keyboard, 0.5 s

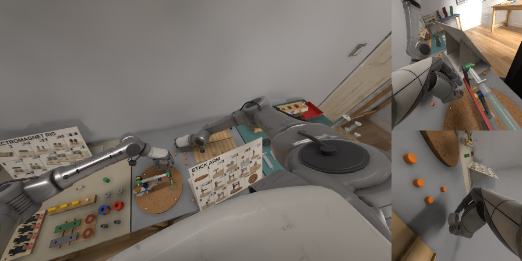R -111 780 501, -25 74 62, -94 -2 -35, 19, tips 15 26 134, 17 74 135, 7 48 68, -11 47 60. L -157 666 259, 8 95 -30, -96 0 -28, 11, tips 16 -37 134, 24 -64 136, 7 -64 135, -11 -65 131. Base. Head -24 52. Camera 827, 0 79 61, 100 0 0

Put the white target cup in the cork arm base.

R> d14 r92 w1 i8 e1 j4 x15 thumb -1 0 0 L> x1
